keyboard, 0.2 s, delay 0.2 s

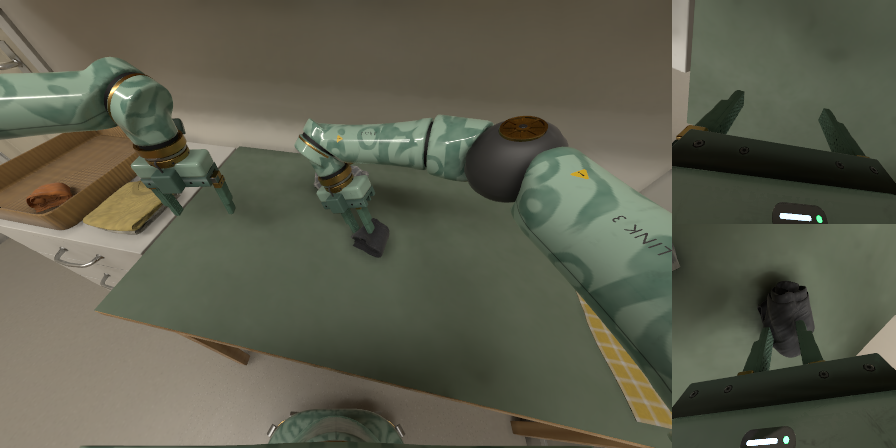R 60 404 329, 43 87 -24, 76 -50 -42, 32. L -273 333 322, 1 100 -1, 100 -1 3, 100. Base. Head 0 50. Camera 1253, 0 77 64, 100 0 0

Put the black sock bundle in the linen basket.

R> d1 r8 s1 i2 q1 j4 z9
